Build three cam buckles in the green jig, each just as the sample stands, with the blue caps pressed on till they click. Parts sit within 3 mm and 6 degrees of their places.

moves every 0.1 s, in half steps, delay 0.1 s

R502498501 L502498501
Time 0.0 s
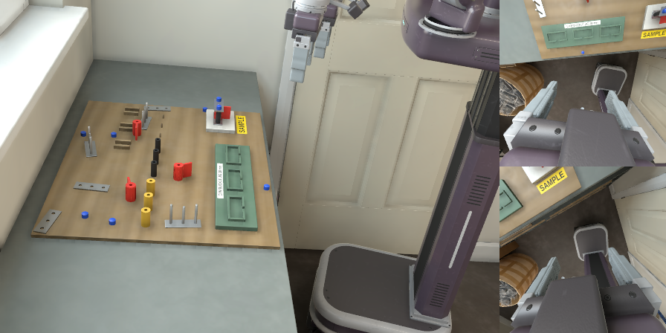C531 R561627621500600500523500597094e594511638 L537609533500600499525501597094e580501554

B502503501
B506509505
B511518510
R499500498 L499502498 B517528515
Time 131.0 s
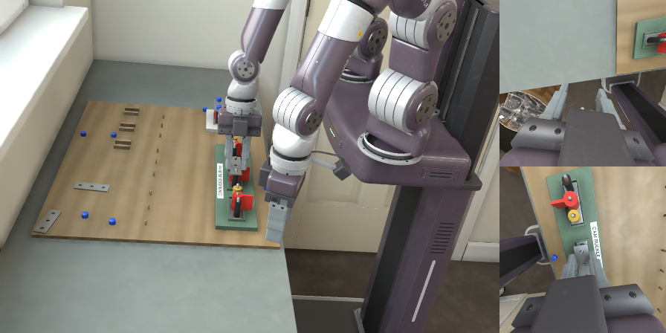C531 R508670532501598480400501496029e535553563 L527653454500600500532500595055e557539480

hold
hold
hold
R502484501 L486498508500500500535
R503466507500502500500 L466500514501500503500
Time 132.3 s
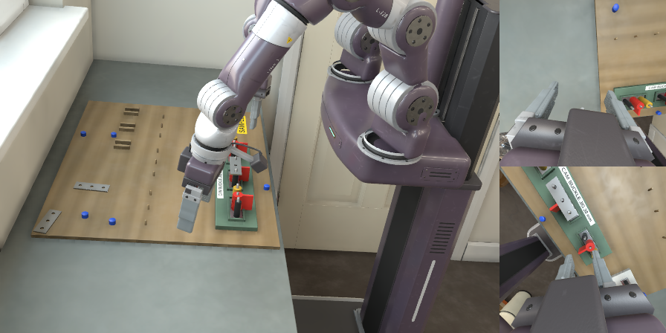C531 R512658567496599486406501534036e543540582 L485656466484599504526500597090e539548482

R516492615509546496500 L385506534506494520500
R517492614508546495500 L385506534506494520500
R517492614508544495500 L386504533503494521500
R517492617508544495500 L387504534503494521500
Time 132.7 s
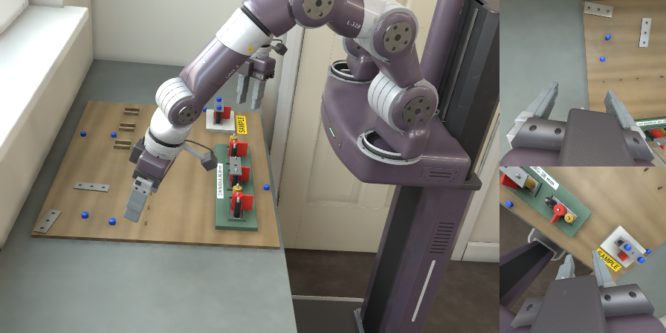C531 R515656592495600492423501564036e546536594 L459658474471595507522500598090e528556484

R517492614509544494500 L387504534503496521500
R517492614507540493500 L386506533505496519500
R517492614506536494500 L387506534503496518500
R515492608506532494500 L393506532502496515500
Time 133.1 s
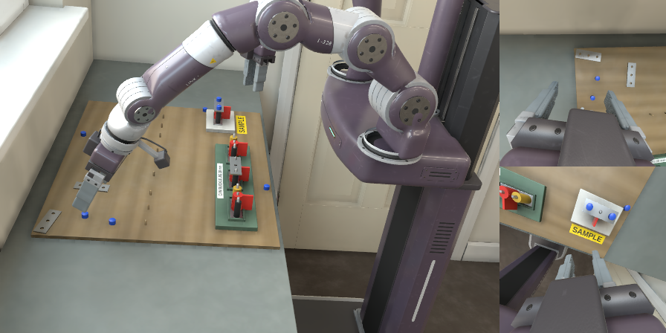C531 R518654616497600497447502585036e549535606 L434660481458591508518500598090e517568487

R515492594505526496500 L411514525502496513500
R512494576504516498500 L435522518501498510500
R510496553504510498500 L461522509502498508500
R507496530 L485520502
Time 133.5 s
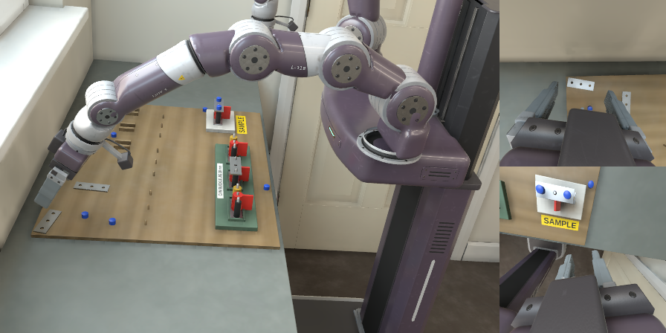C531 R521653635500600498462501592036e550536615 L416664486452587508516500599090e508584490

R506498513 L496510500
R502498504
hold
hold
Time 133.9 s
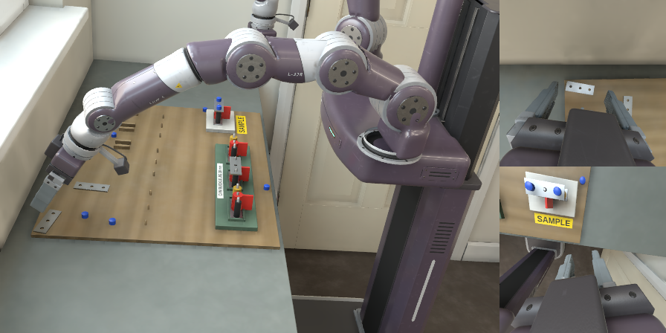C531 R521653638500600500463500593036e551537617 L415666487451587508516500599090e507588491

hold
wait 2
R501498498 L502498497
hold
hold
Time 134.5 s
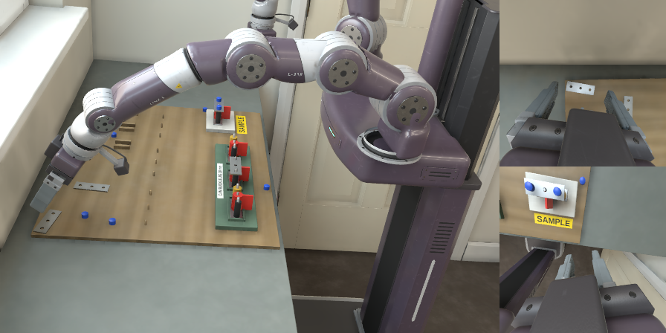C531 R521653638500600500463500593036e550537617 L415666486451587508516500599090e507588491

hold
R503500499
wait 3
L500510500
L494524501
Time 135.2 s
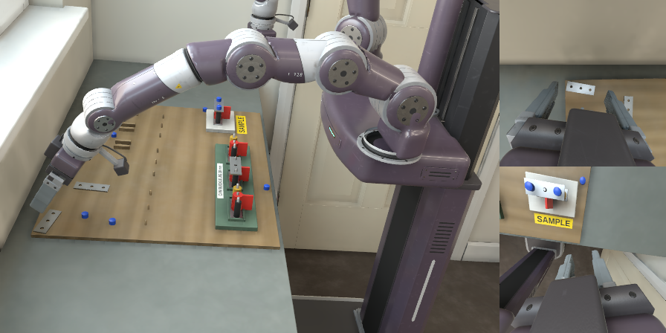C531 R521653638500600500463500593036e550537617 L415666486451587508516500599090e507588490

R501498498 L492540502500502500500
L489552503
L487550502
L492542502
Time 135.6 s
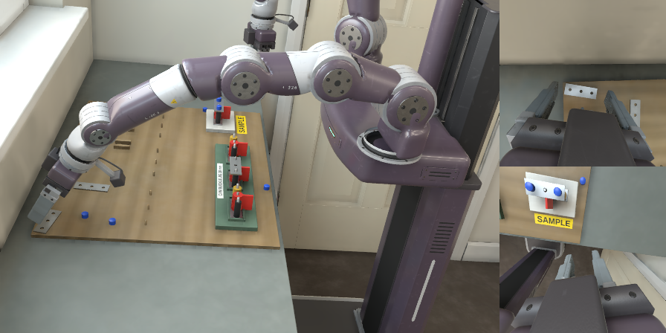C531 R521653638500600500463500593036e550537617 L413675487451587508517500599090e505598491

L496528500499500502500
L498514499
L500504500
L502500501
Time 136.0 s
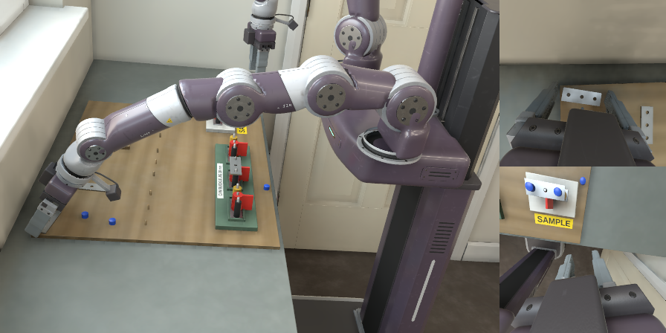C531 R521653638500600500463500593036e550537617 L411682487451587508517500599090e504608491

hold
hold
L503498499500500500460
L503498499500500500460
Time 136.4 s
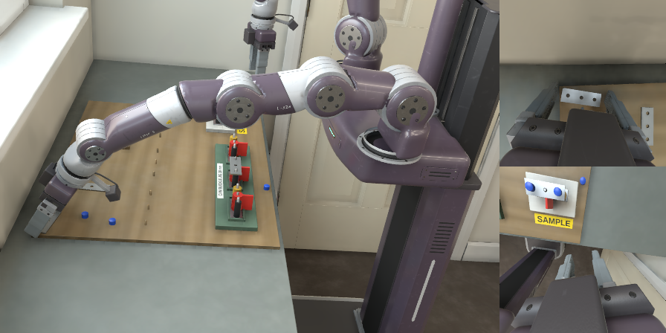C531 R521653638500600500463500593036e550537617 L411682487451587508517500599090e504608491

L504498500500500500460
L504500500500500500490
L503500499500500500490
L503500499500500500490
hold
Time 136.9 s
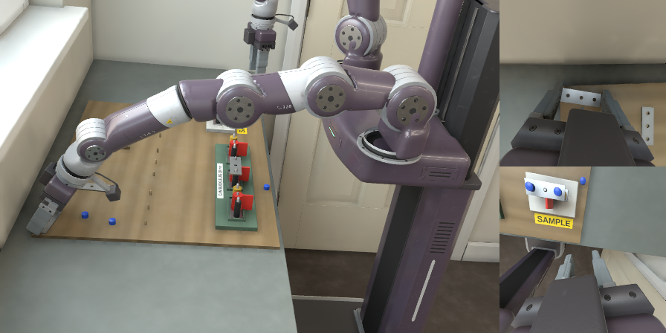C531 R521653638500600500463500593036e550537617 L411682487451587508516501599075e504608491

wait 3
L503482499
L502462501
L503428502
L512406507
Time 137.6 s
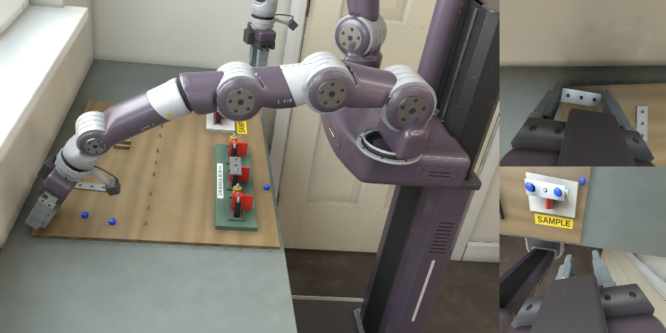C531 R521653638500600500463500593036e550537617 L411677487451587508516501599075e504604491

L540412530501498498500
L568438554501496498500
L586464567500496500500
L591486573501494498500
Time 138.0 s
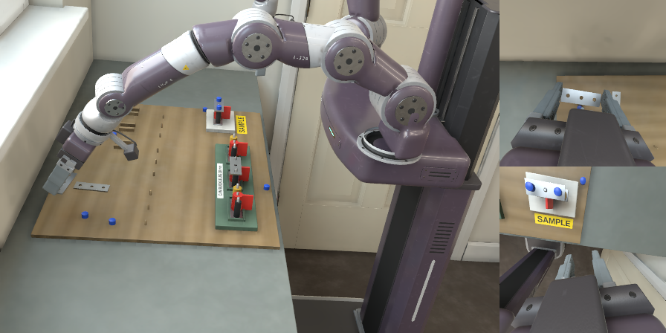C531 R521653638500600500463500593036e550537617 L421661495450586507514501599075e509580495

L593496574499494497500
L593498574499494497500
L593498574501494498500
L593498574501494498500
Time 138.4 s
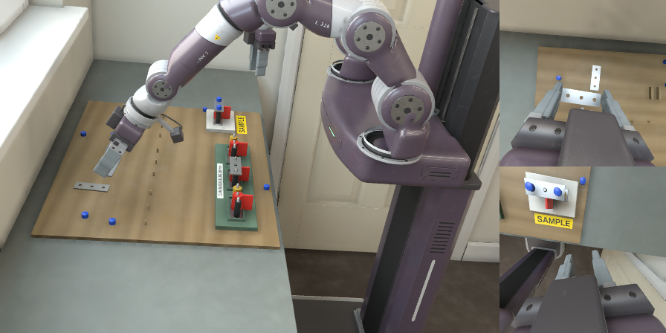C531 R521653638500600500463500593036e550537617 L441660512450586504510501600075e519564504

L594498577501494498500
L595498578501494498500
L596500576501494498500
L595502575501494498500
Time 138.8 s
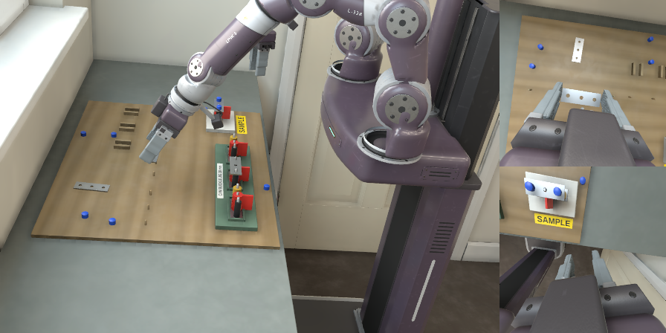C531 R521653638500600500463500593036e550537617 L461660528450586502505501600075e535561513

L594502577501494498500
L594500577501494498500
Re501500498 L593500574501494498500e549490528
Re502500497 L594500572501496498500e533480534
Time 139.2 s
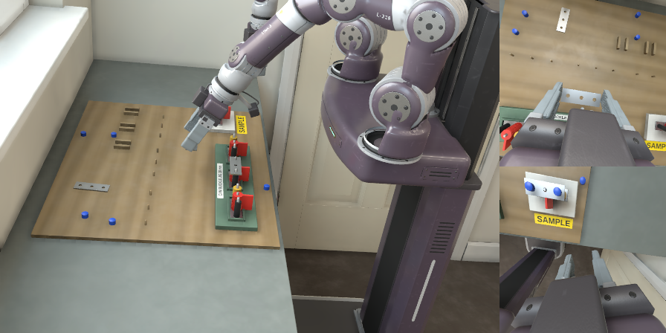C531 R521653638500600500463500593036e550537617 L481660545450586499500500600075e552563518

Re502500497 L586500567501496498500e525478539
L575502561e521488534
Re501500498 L561506550501498498500e516492531
L548506537e512496526
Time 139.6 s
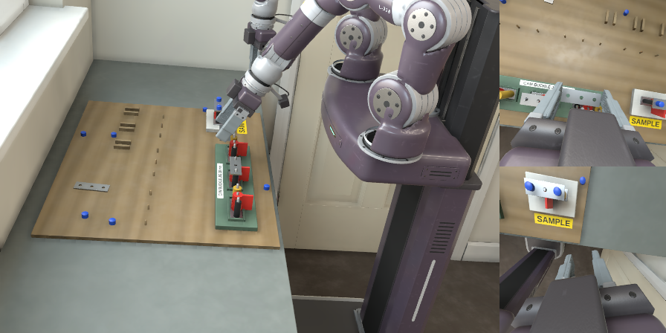C531 R521653638500600500463500593036e550537617 L499660559450586498497500600075e559559525

L533508523e507502519
L518508513500500500500e503506511
Le501504506
hold
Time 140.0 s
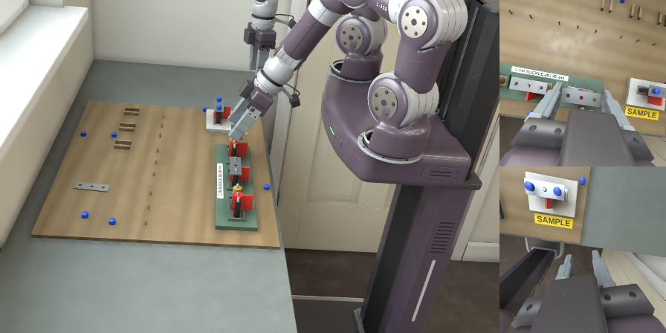C531 R521653638500600500463500593036e551537616 L505662564450587498496501600075e561560530

hold
hold
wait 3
L499504497
L497512498
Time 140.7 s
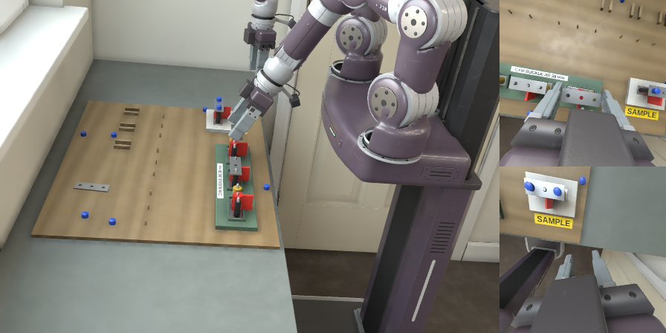C531 R521653638500600500463500593036e551537616 L505662564450587498496500600075e561560530

L497516498502500501500
L499518497
L501512498
L501506498
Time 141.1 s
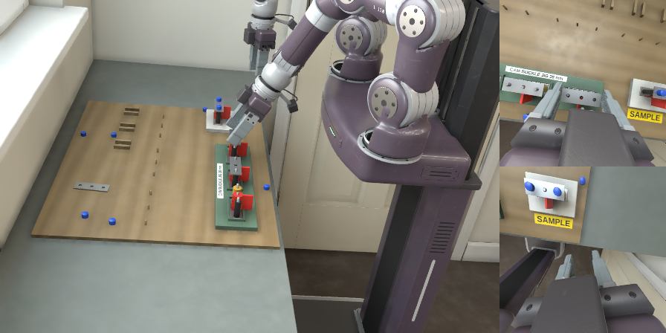C531 R521653638500600500463500593036e551537616 L504666564450587498496500600075e560562531

L501502498
hold
hold
L501502498
L501508498
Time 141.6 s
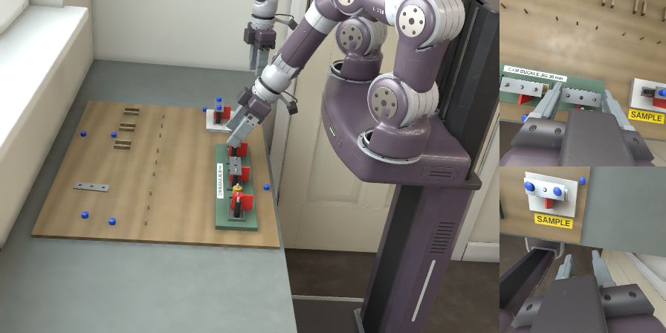C531 R521653638500600500463500593036e551537616 L504667564450586498496500600075e560563531

L502508497
L502506497
hold
hold
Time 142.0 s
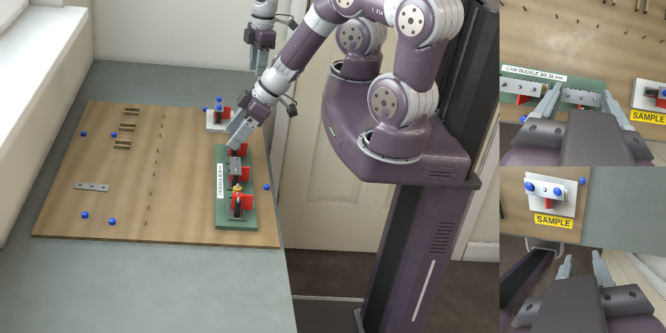C531 R521653638500600500463500593036e551537616 L504669564450586498496500600075e559565531

L501500498500500500511
hold
hold
hold
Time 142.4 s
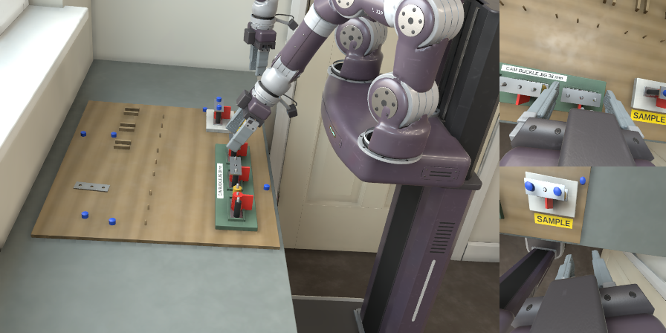C531 R521653638500600500463500593036e551537616 L504669564450586498496500600086e559565531

hold
hold
L499480497
L490464494
L461462476501502498500
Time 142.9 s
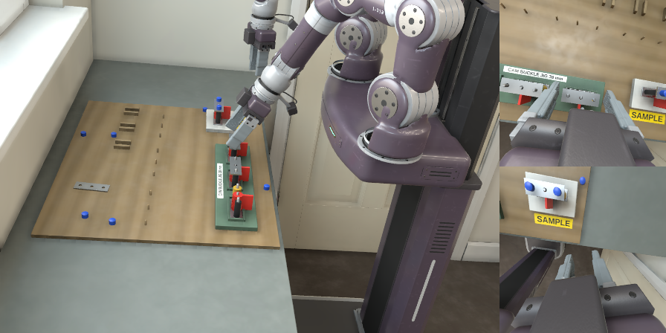C531 R521653638500600500463500593036e551537616 L503666564450586498496500600086e560564531

L429468456500502496500
L407482445500502493500
L398494441500502493500
L396498440500502493500
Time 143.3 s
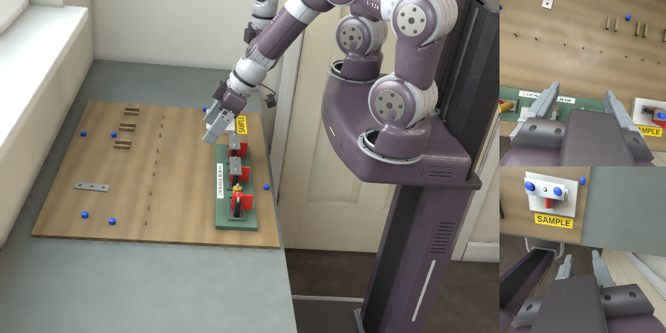C531 R521653638500600500463500593036e551537616 L487661554454589499498500600086e552558527

L399498440501504491500
L400498438501504491500
L398500437500502493500
L397500439500502493500
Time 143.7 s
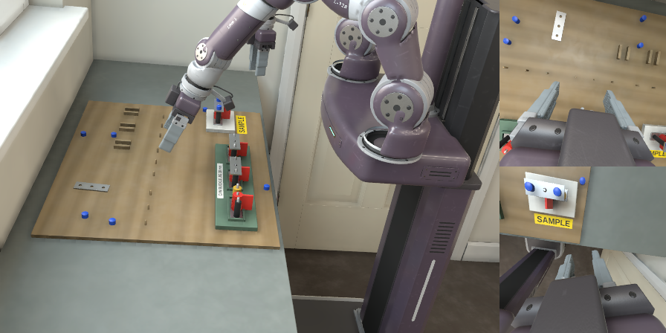C531 R521653638500600500463500593036e551537616 L464661541461592500501500600086e533557523

L397500439500504493500
L400500441500504493500
L402504442500502496500
L416512450500502496500
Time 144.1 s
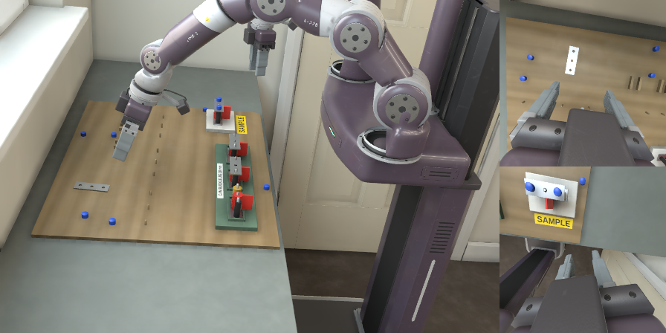C531 R521653638500600500463500593036e551537616 L441661528467594501503500600086e518566516

L433518463
L457522478
L480520490499500502500
L495510497
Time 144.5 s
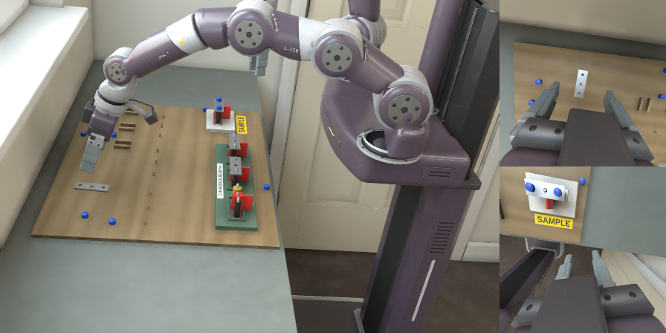C531 R521653638500600500463500593036e551537616 L428666521469595501504500600086e508581512

hold
L503500499
hold
hold
hold
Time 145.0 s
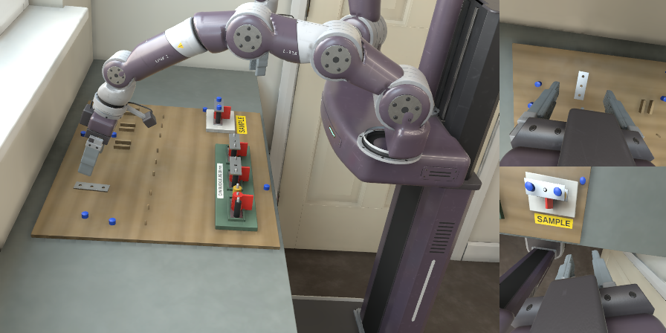C531 R521653638500600500463500593036e551537616 L428667521469595501504500600086e508583512

L500510500500500500460
L498524499500502500460
L494542499500502500460
L492554497500500500483
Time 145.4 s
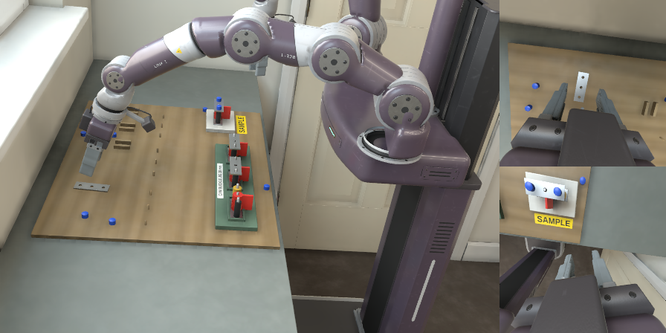C531 R521653638500600500463500593036e551537616 L427671521469595501504500600045e507585512

L494552499
L496540500502500501500
L498528499
L499516497
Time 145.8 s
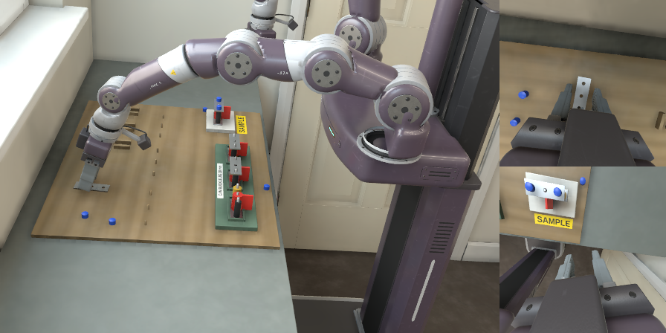C531 R521653638500600500463500593036e551537616 L425682521470595501504500600039e505596512

hold
L503502499
hold
hold
L503502499500500500460
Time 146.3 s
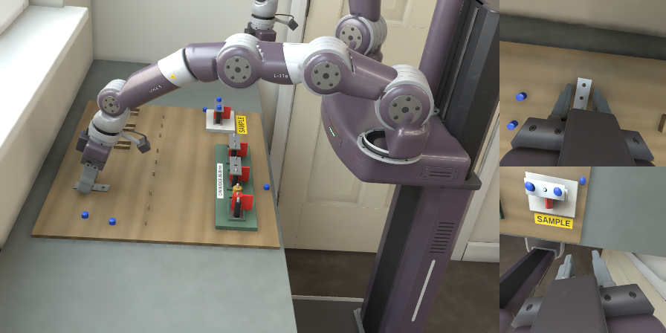C531 R521653638500600500463500593036e551537616 L425683521469595501504500600039e505598512

hold
hold
hold
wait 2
L503484499
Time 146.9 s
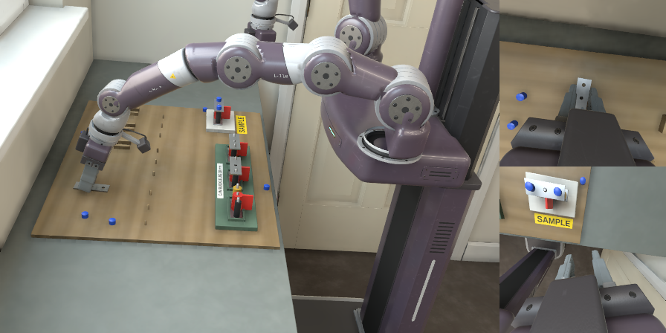C531 R521653638500600500463500593036e551537616 L425683521469595501504500600025e505598512

L503460499
L504424498500506500500
L514402500500512500500
L547410496500526500500
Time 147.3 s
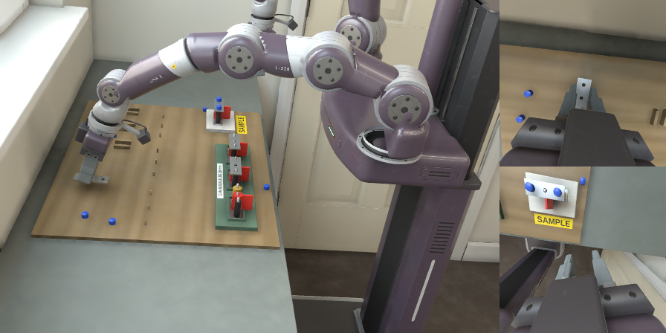C531 R521653638500600500463500593036e551537616 L425674521469595502506500600025e506591511

L586440490501542498500
L610468486501554498500
L617488485501560498500
L619496487499566497500
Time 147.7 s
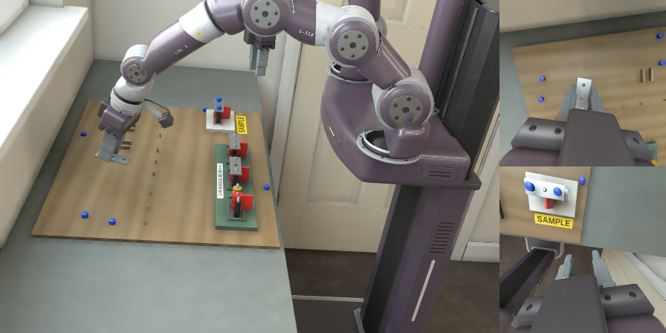C531 R521653638500600500463500593036e551537616 L441661519470595511535500594025e515567508

L618498488498568499500
L619498487500570500500
L622498486501570498500
L622500486499568497500
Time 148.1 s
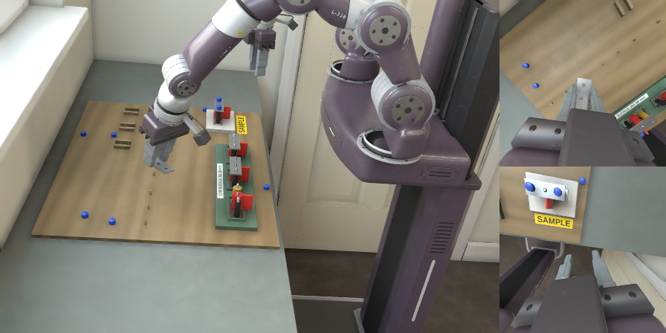C531 R521653638500600500463500593036e551537616 L467660517479595523576501565025e527556502

L620500485499564497500
L617498485499556497500
L606498488501546498500e539478491
L589500489500536500500e532482494
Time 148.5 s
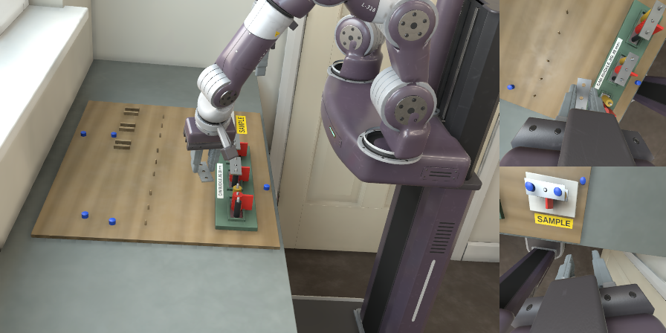C531 R521653638500600500463500593036e551537616 L492660513493595530597500523025e538550498

L567500490498524499500e528488496
L549500493499512497500e520492498
L531498496501506498500e513494498
Le504498500
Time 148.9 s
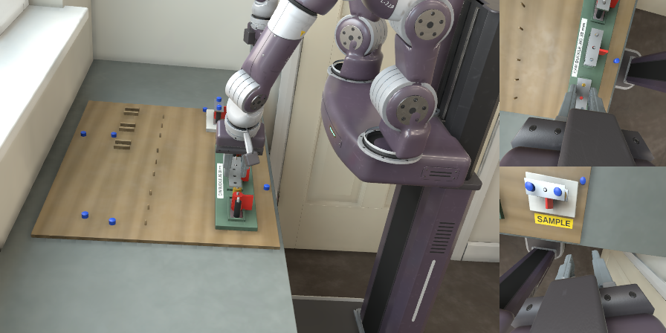C531 R521653638500600500463500593036e551537617 L508661512499595531600500504025e544547497

hold
hold
L503498499
hold
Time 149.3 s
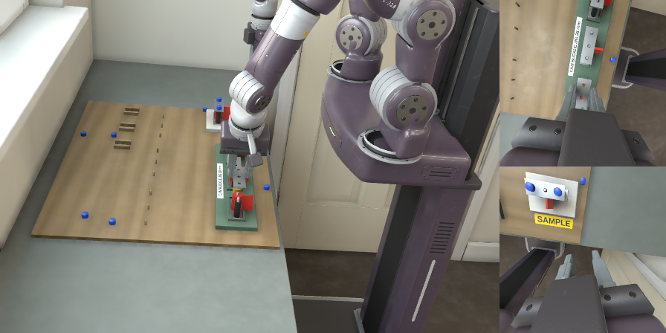C531 R521653638500600500463500593036e551537616 L509661511499595531600500503025e545547497

hold
hold
L502506497
L501512494
L503518492
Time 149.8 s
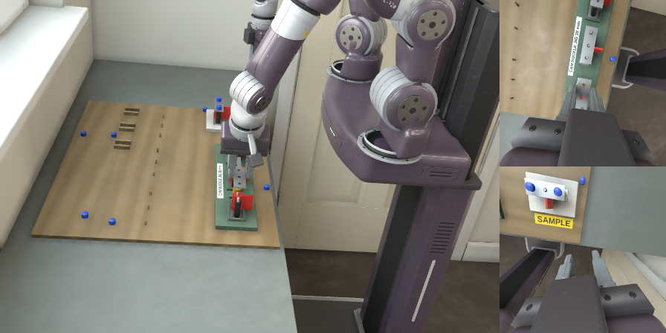C531 R521653638500600500463500593036e551537616 L510661511500595531600500503025e545547497

L504522490
L504522490
L501518494
L501512498
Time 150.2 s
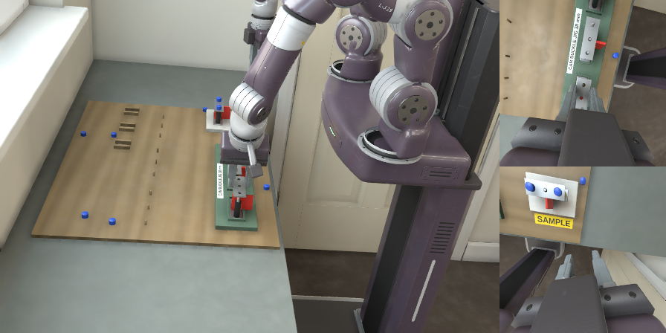C531 R521653638500600500463500593036e551537616 L510666509500595531600499503025e542550495

L503506499497502501500
hold
L503500499500500500500
hold
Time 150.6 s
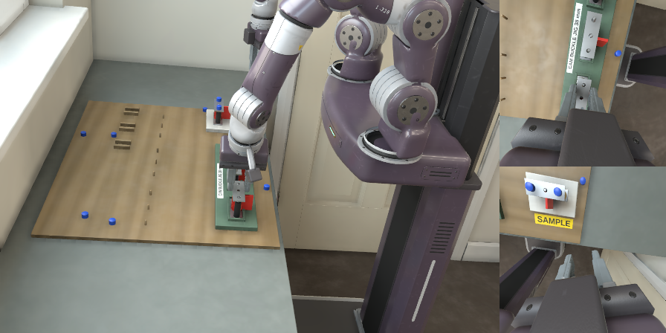C531 R521653638500600500463500593036e551537616 L510668509500595530600500502025e541552496

hold
L501502498
L501508498
L502508501
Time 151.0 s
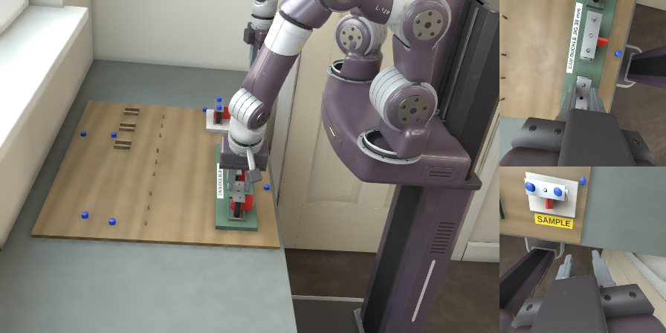C531 R521653638500600500463500593036e551537616 L510669509500595530600500502025e541552495

L502504501
L503502499
hold
hold
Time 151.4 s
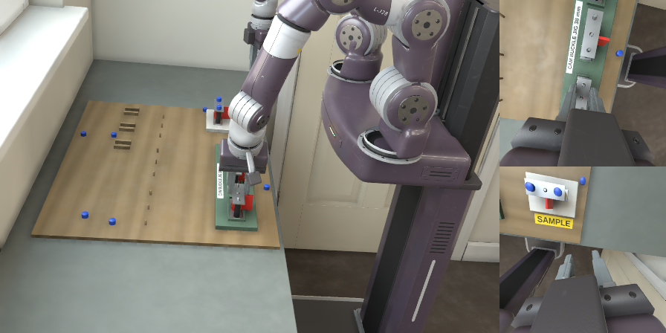C531 R521653638500600500463500593036e551537616 L510670509500595530600500502025e540553495

L501498498
hold
hold
hold
L502498501500500500511
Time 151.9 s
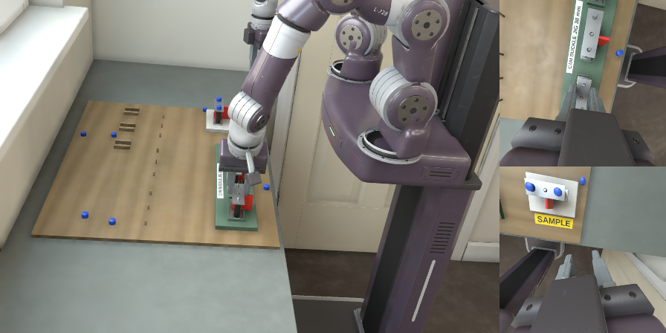C531 R521653638500600500463500593036e551537616 L510670509500595530600500502025e540553495

hold
hold
hold
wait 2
L501484498
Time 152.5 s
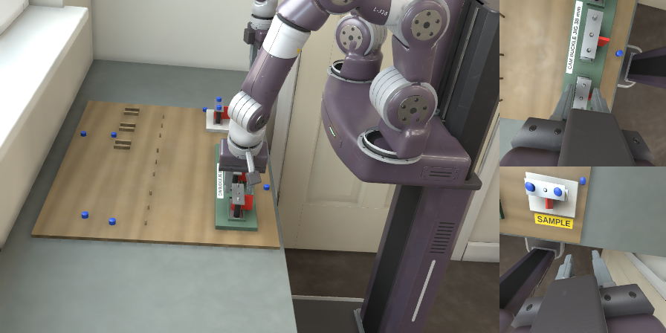C531 R521653638500600500463500593036e551537616 L510670509500595530600499502036e540553495

L495470497500496500500
L465464488499484502500
L431466478497472501500
L407478471497462498500
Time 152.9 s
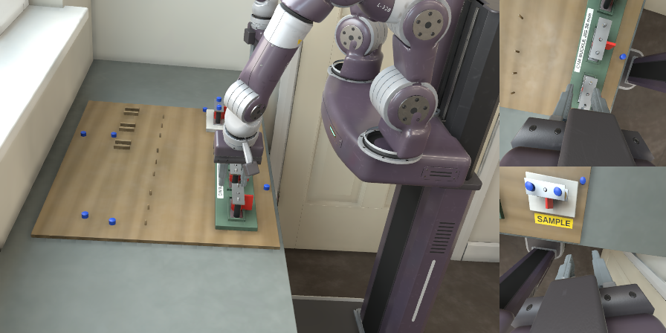C531 R521653638500600500463500593036e551537616 L504664508497595530599500511036e542550495

L395490468497452498500
L393498467496446500500
L394500465494442499500
L394500465494442499500
